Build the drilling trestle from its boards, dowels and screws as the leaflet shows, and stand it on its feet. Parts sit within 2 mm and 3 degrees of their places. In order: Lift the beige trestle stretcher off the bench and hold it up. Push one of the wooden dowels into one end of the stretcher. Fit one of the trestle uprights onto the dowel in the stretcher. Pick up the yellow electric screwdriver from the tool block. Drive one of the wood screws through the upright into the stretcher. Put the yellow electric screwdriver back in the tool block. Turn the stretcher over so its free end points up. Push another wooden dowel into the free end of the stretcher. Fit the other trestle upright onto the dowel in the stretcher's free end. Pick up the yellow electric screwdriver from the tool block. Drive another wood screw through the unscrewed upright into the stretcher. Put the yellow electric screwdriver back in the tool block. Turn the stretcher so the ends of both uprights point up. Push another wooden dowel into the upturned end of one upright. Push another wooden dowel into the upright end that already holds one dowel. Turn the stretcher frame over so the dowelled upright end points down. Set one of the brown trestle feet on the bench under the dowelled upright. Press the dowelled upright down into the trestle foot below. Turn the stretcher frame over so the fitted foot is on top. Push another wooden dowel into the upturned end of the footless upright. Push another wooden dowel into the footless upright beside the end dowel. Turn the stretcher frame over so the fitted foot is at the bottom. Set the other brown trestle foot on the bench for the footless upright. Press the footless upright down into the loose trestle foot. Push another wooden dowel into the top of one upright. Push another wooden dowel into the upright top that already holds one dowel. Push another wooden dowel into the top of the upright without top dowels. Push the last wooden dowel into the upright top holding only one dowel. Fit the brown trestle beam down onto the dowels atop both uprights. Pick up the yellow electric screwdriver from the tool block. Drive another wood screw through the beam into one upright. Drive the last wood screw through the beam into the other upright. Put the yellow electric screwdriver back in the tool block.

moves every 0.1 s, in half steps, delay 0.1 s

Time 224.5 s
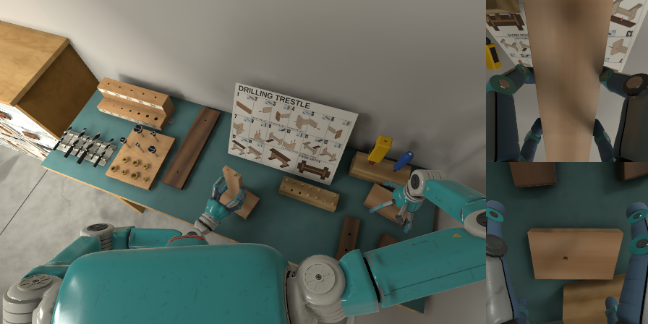C564 R612739318500600500482500598126t500418617i582500618m500582618r418500618e602633269 L478722331559500581442571541079t500548623i545500622m500455622r452500623e375714286

Li440492461m507560462r553494474
R501498499t500505503i495500503m500495503r505500503 Li440492461m507560462r553494474
R501498501t500511506i488500506m500487505r513500506 Li440492461m507560462r553494474
R502498507t500511505i488500505m500487505r513500505 Li440492461m507560462r553494474
R502498515500502500500t500509503i489500503m500489503r512500503 Li440492461m507560462r553494474
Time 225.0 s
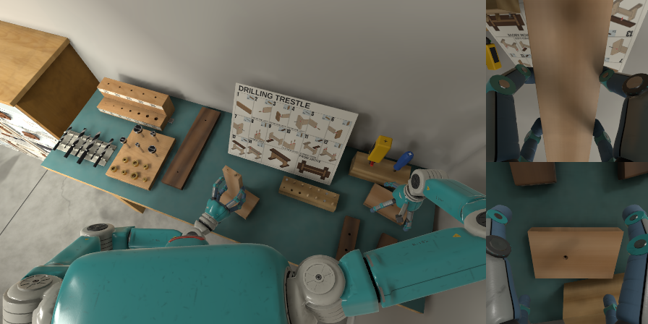C564 R612739319500600500482500598126t500427622i574500622m500572622r427500622e602633270 L478722331559500581442570541079t500548623i545500622m500455622r452500623e375714286

R504500520t500506501i489500501m500489501r511500501 Li440492461m507560462r553494474
R504500522i487500500m500487500r513500500 Li440492461m507560462r553494474
R504500522t500503500i488500500m500488500r512500500 Li440492461m507560462r553494474
R502498515t500506500i488500500m500488500r512500500 Li440492461m507560462r553494474
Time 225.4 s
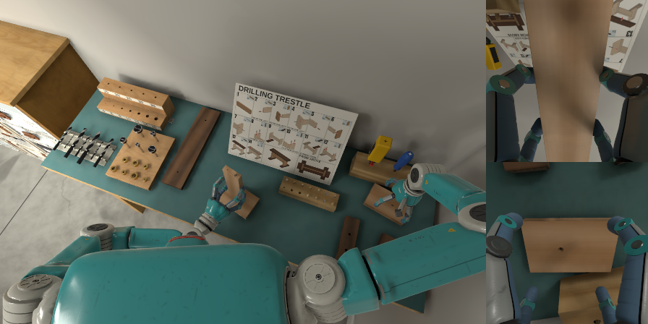C564 R613739324500600500483500599112t500433623i559500623m500559623r441500623e602635274 L478722331559500581442571541079t500548623i545500622m500455622r452500623e375714286

R502498510t500510500i488500500m500488500r512500500 Li440492461m507560462r553494474
Rt500511500i488500500m500488500r512500500 Li440492461m507560462r553494474
Rt500510500i488500500m500488500r512500500 Li440492461m507560462r553494474
Rt500509500i495500500m500495500r505500500 Li440492461m507560462r553494474
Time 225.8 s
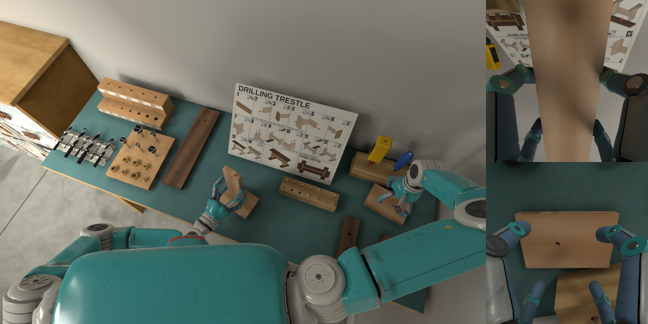C564 R613739326500600500483500599088t500444623i546500623m500546623r454500623e601635275 L478722331559500581443571541079t500548623i545500622m500455622r452500623e375714286

Rt500509500i495500500m500495500r505500500 Li440492461m507560462r553494474
Rt500510500i497500500 Li440492461m507560462r553494474
Rt500506500i499500500m500499500r501500500 Li440492461m507560462r553494474
Rt500511499i479500496m500479496r521500496 Li440492461m507560462r553494474
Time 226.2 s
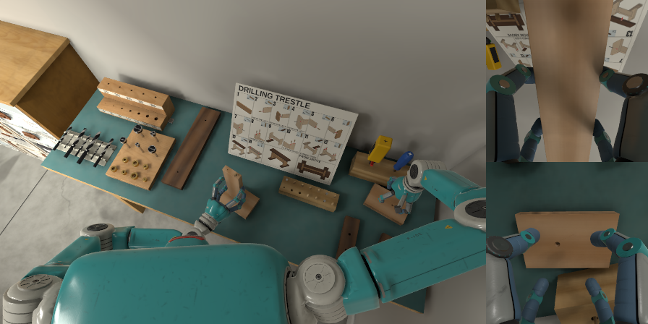C564 R613739326500600500483500599073t500455623i542500623m500541623r459500623e601635275 L478722331559500581442571541079t500548623i545500622m500455622r452500623e375714286

Rt500503500i499500500m500499500r501500500 Li440492461m507560462r553494474
Rt500502500 Li440492461m507560462r553494474
Rt500499500 Li440492461m507560462r553494474
R501508499 Li440492461m507560462r553494474
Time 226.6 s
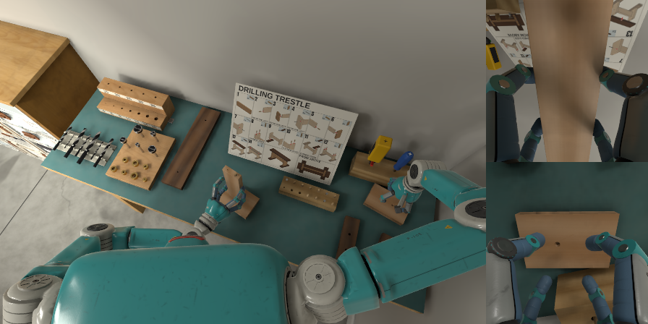C564 R613739326500600500483500599066t500459623i539500623m500538623r462500623e601635275 L478722331559500581443571541079t500548623i545500622m500455622r452500623e375714286

R500520500 Li440492461m507560462r553494474
R499530499499500499500 Li440492461m507560462r553494474
R499530499m500501500 Li440492461m507560462r553494474
R500528497 Li440492461m507560462r553494474
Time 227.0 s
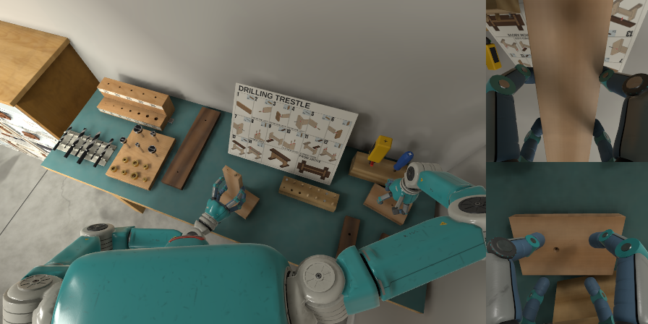C564 R613745326500600499483501599068t500459623i541500623m500540623r460500623e601638278 L478722332559500581443571541079t500548623i545500622m500455622r452500623e375714286

R501524499 Li440492461m507560462r553494474
R500520500 Li440492461m507560462r553494474
R500516500 Li440492461m507560462r553494474
R500514497 Li440492461m507560462r553494474
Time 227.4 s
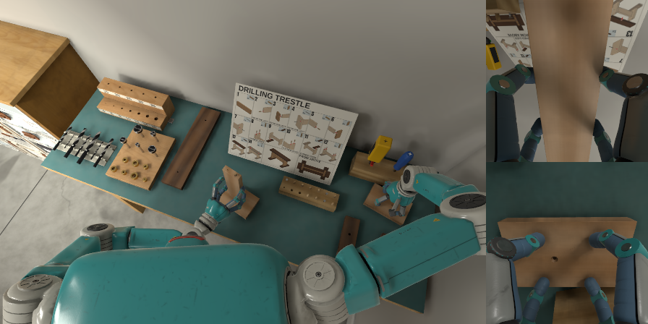C564 R613749326500600500483500599067t500459623i541500623m500539623r460500623e600641280 L478722331559500581443571541079t500547623i545500622m500455622r452500623e375714286

R500518497 Li440492461m507560462r553494474
R500518492m500502501 Li440492461m507560462r553494474
R498518482r499500501 Li440492461m507560462r553494474
R496518472 Li440492461m507560462r553494474
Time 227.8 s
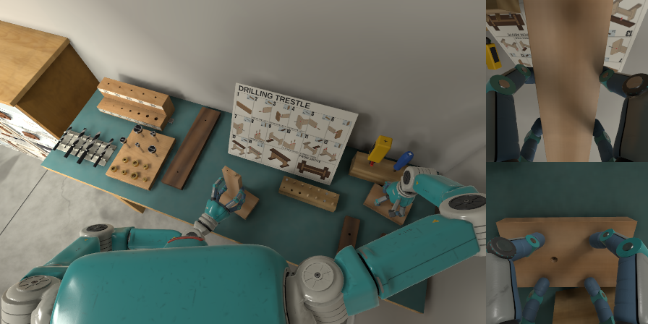C564 R613750326500600501484499599067t500460623i540500622m500540623r460500623e600641279 L478722331559500581443571542079t500547623i545500622m500455622r452500623e375714286

R496518466i501500502m500502501 Li440492461m507560462r553494474
R497518462t500499501 Li440492461m507560462r553494474
R497518459m500498501 Li440492461m507560462r553494474
R497518459t500498501i504500502m500496501 Li440492461m507560462r553494474
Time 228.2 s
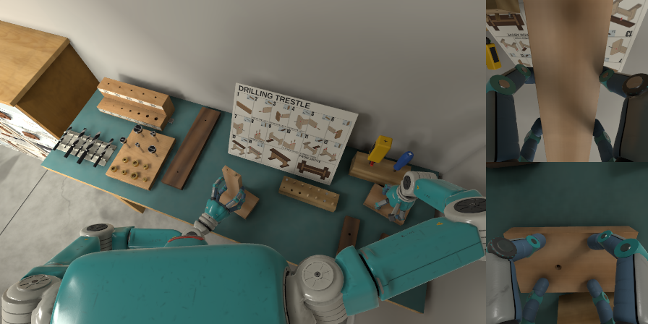C564 R613749322501600502484498599071t500461623i538500622m500545623r458500623e601640277 L478722331559500581443571542079t500548623i545500622m500455622r452500623e375714286

R497520462i505500502m500495501 Li440492461m507560462r553494474
R498518466i506500502m500493500r501500501 Li440492461m507560462r553494474
R499516475i503500501m500490500 Li440492461m507560462r553494474
R499506480i500500499m500486500 Li440492461m507560462r553494474
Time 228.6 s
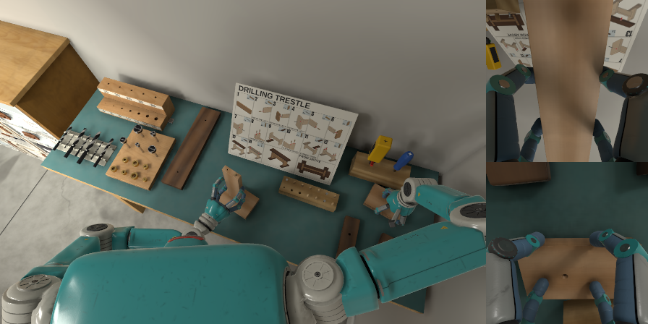C564 R612750318501600503483497599077t500459624i542500624m500550623r458500623e602638274 L478722331559500581443571542079t500548623i545500622m500455622r452500623e375714286

R499494483i498500499m500485500r502500501 Li440492461m507560462r553494474
R501484487m500487500 Li440492461m507560462r553494474
R500474497t500501499m500493499 Li440492461m507560462r553494474
R499478501m500502500 Li440492461m507560462r553494474
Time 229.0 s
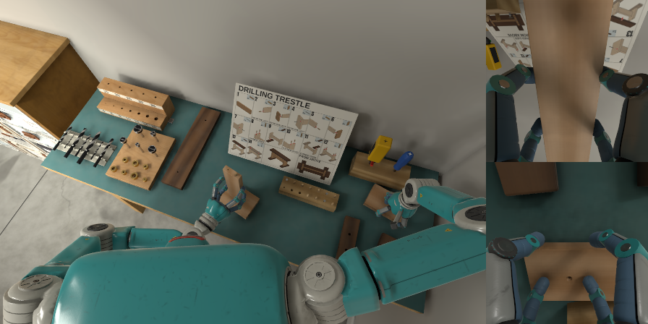C564 R612747316501600500483500599063t500459624i541500623m500535623r460500624e602636272 L478722331559500581442570541079t500547623i545500622m500455622r452500623e375714286

R500488500m500505500r500500499 Li440492461m507560462r553494474
Li440492461m507560462r553494474
R500498497m500504500 Li440492461m507560462r553494474
Rt500498501i501500500m500503500r498500500 Li440492461m507560462r553494474
R500496497t500490501i509500500m500511500r490500500 Li440492461m507560462r553494474
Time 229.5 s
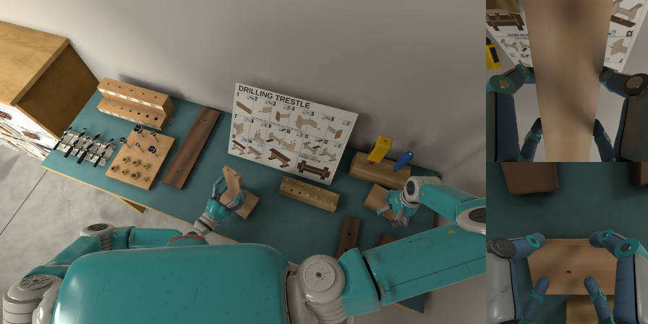C564 R612746316500600500483500599067t500460623i541500623m500540623r460500623e602636272 L478722331559500581442571541079t500548623i545500622m500455622r452500623e375714286

R500492500t500482500i518500500m500518500r482500500 Li440492461m507560462r553494474
R500484503t500476500i525500500m500525500r475500500 Li440492461m507560462r553494474
R500478503t500474498i528500498m500528498r472500498 Li440492461m507560462r553494474
R502476504t500475494i527500493m500527493r473500493 Li440492461m507560462r553494474
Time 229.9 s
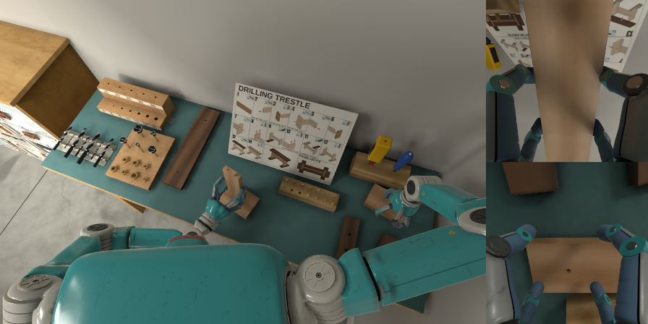C564 R612744316500600499483501599098t500444624i555500624m500555624r445500624e602635271 L478722331559500581442571541079t500548623i545500622m500455622r452500623e375714286

R500476506501498501500r482500494 Li440492461m507560462r553494474
R500480506t500490495i510500495m500510495 Li440492461m507560462r553494474
R500486506 Li440492461m507560462r553494474
R500490503 Li440492461m507560462r553494474
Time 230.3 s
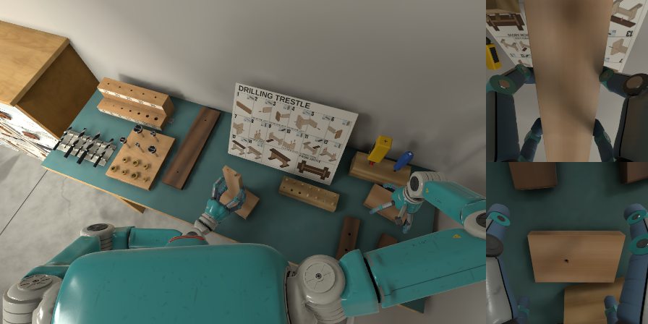C564 R612739318500600500482500598126t500419618i581500618m500581618r419500618e603633269 L478722331559500581442571541079t500548623i545500622m500455622r452500623e375714286

Li440492461m507560462r553494474
R501498499 Li440492461m507560462r553494474
Li440492461m507560462r553494474
Li440492461m507560462r553494474
Li440492461m507560462r553494474
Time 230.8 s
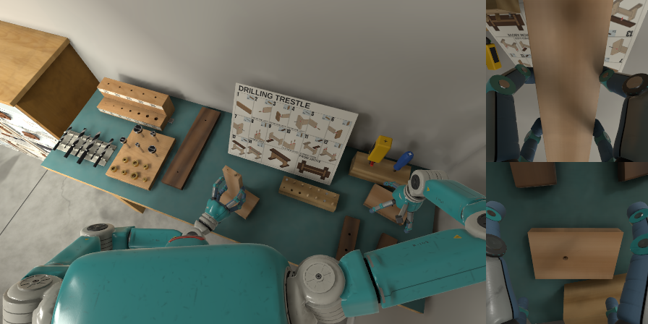C564 R612739318500600500482500598126t500417617i582500618m500582618r418500618e603633269 L478722331559500581442571541079t500548623i545500622m500455622r452500623e375714286

Rt500506504i495500503m500496503r505500503 Li440492461m507560462r553494474
R499498501 Li440492461m507560462r553494474
R497498503i495500503m500495503r505500503 Li440492461m507560462r553494474
R496496504t500506502i490500504m500489504r511500504 Li440492461m507560462r553494474
R495496506t500499499i499500500m500498501r501500500 Li440492461m507560462r553494474
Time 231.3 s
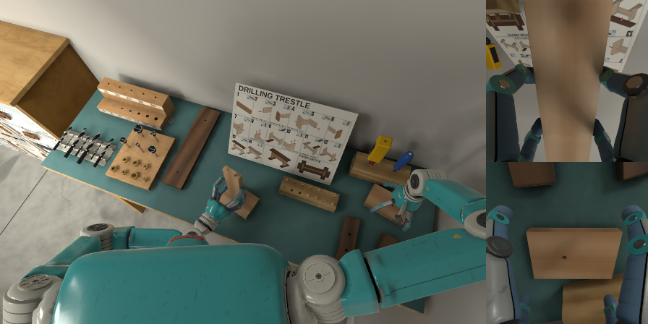C564 R612739319500600500482500598126t500424621i576500621m500577621r424500621e603633269 L478722331559500581442571541079t500548623i545500622m500455622r452500623e375714286

R496498504t500505502i489500504m500488504r511500504 Li440492461m507560462r553494474
R497498503t500499500i503500499m500503499r496500499 Li440492461m507560462r553494474
R497498500500502500500 Li440492461m507560462r553494474
R499498499 Li440492461m507560462r553494474
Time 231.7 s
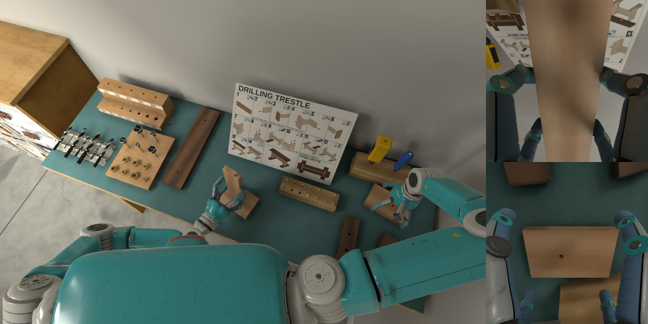C564 R611739320500600500483500599126t500425622i573500622m500573622r427500622e602633270 L478722331559500581442571541079t500548623i545500622m500455622r452500623e375714286

Li440492461m507560462r553494474
Rt500499500 Li440492461m507560462r553494474
Li440492461m507560462r553494474
R501500501 Li440492461m507560462r553494474
R503504503e495498514 Li440492461m507560462r553494474
R503508506e495502517 Li440492461m507560462r553494474
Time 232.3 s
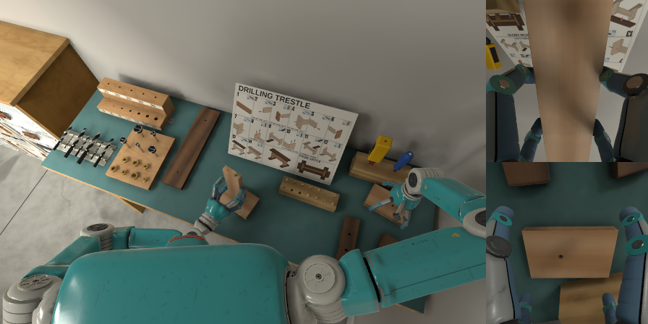C564 R611739320500600500483500599126t500424621i576500621m500576621r424500621e602633271 L478722331559500581442571542079t500548623i545500622m500455622r452500623e375714286

R502510510 Li440492461m507560462r553494474
R506514508 Li440492461m507560462r553494474
R505514510500498500500 Li440492461m507560462r553494474
R505514510 Li440492461m507560462r553494474
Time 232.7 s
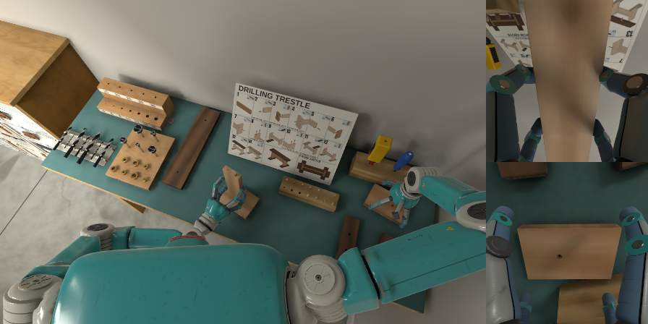C564 R612742322500600500483500599126t500424621i576500621m500576621r424500621e601635275 L478722331559500581443571541079t500548623i545500622m500455622r452500623e375714286

R503514511 Li440492461m507560462r553494474
R506512511 Li440492461m507560462r553494474
R505510507 Li440492461m507560462r553494474
R504508504 Li440492461m507560462r553494474
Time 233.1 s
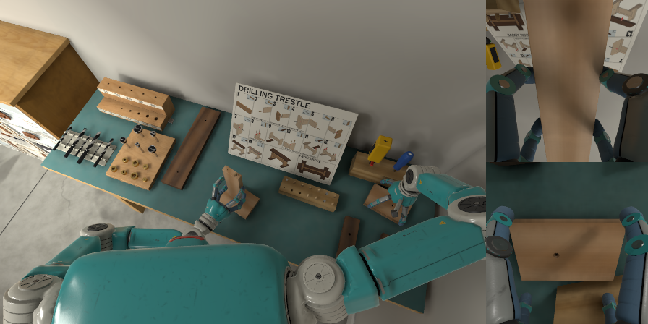C564 R613746325500600500483500598126t500424621i576500621m500576621r424500621e601638278 L478722332559500581443571541079t500548623i545500622m500455622r452500623e375714286

R502504504 Li440492461m507560462r553494474
Li440492461m507560462r553494474
Li440492461m507560462r553494474
Li440492461m507560462r553494474
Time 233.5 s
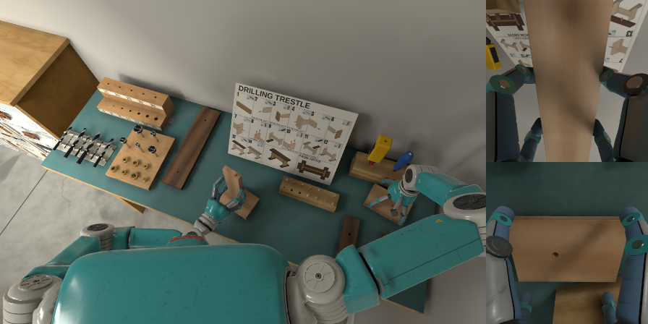C564 R613747325500600500482500598126t500424621i576500621m500575622r424500621e600639279 L478722331559500581442571541079t500548623i545500622m500455622r452500623e375714286

Li440492461m507560462r553494474
Rm500502499 Li440492461m507560462r553494474
R501502499 Li440492461m507560462r553494474
R500506500m500503499 Li440492461m507560462r553494474
R500508500 Li440492461m507560462r553494474
R500508500 Li440492461m507560462r553494474
R500508500m500503499 Li440492461m507560462r553495474
